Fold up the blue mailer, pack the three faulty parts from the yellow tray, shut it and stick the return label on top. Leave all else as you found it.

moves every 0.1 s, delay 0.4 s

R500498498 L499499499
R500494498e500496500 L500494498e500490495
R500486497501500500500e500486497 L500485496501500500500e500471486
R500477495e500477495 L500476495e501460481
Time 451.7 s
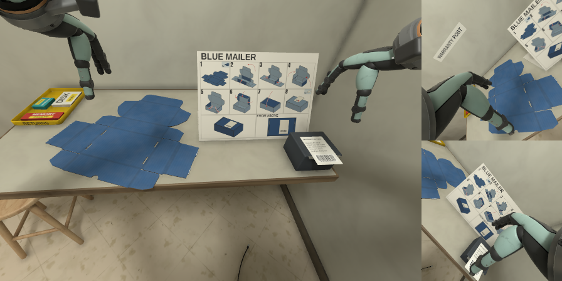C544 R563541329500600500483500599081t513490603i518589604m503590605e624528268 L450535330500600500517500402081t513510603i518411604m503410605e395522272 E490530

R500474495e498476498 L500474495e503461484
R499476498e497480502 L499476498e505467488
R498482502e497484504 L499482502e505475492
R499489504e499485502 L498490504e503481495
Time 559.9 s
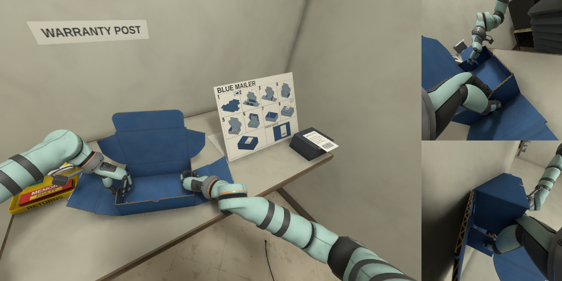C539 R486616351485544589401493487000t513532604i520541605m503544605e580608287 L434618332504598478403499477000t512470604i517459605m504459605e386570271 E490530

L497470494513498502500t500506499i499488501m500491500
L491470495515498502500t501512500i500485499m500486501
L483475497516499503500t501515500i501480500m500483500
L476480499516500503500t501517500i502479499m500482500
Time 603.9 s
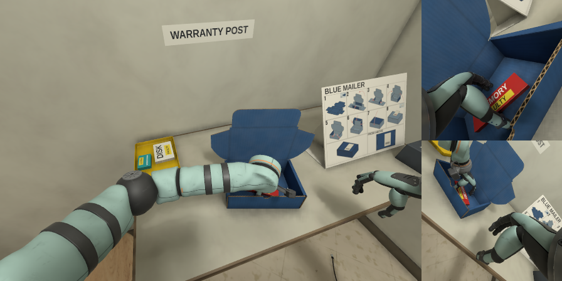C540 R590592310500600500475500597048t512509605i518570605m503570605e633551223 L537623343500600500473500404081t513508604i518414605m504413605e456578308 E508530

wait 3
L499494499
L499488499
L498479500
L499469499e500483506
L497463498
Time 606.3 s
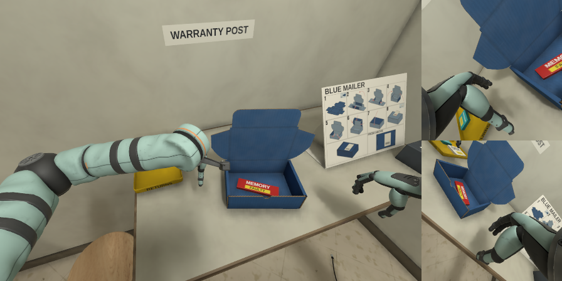C540 R590592310500600500475500597048t512509605i518570605m503570605e634551223 L485597342501600500498500400081t513510603i518413605m504411605e409564307 E508530

L461498532501495501500
L460499529501494500500
L458499526501494500500
L456502521501494500500
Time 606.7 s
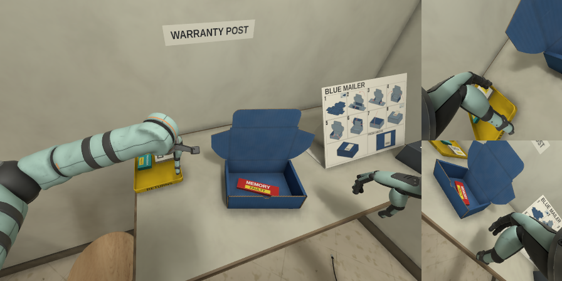C540 R590592310500600500475500597048t512509605i518570605m503570605e634551223 L465597357500600499509499400081t513510603i518413605m504411605e400563302 E508530

L457509516500494500500
L460517512500494501500
L463525510501494501500
L473523507501496500500
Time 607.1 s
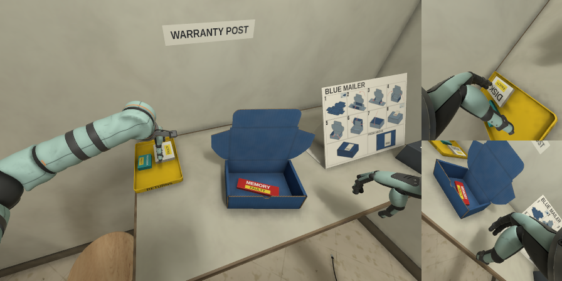C540 R590592310500600500475500597048t512509605i518570605m503570605e634551223 L449597368500600500516500401081t513510603i518413605m504411605e394562297 E508530

L488510502
hold
L500498499
hold
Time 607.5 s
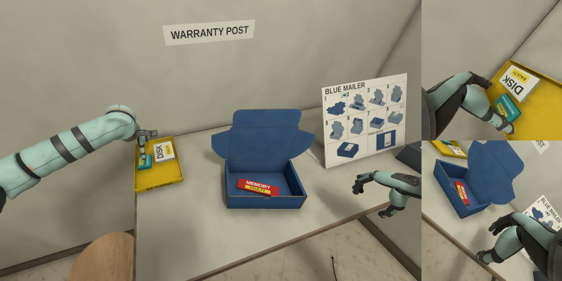C540 R590592310500600500475500597048t512509605i518570605m503570605e634551223 L432608374500600500525500403081t513510603i518413605m504411605e390566293 E508530

hold
hold
hold
hold
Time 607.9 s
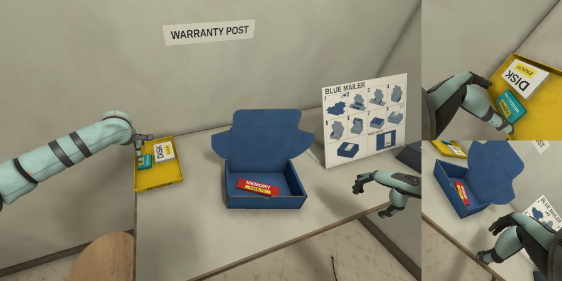C540 R590592310500600500475500597048t512509605i518570605m503570605e634551223 L431608374500600500526500403081t513510603i518413605m504411605e389566293 E508530

hold
L500508500
L500518502
L500520503
L500518502
L499516501
L500514499
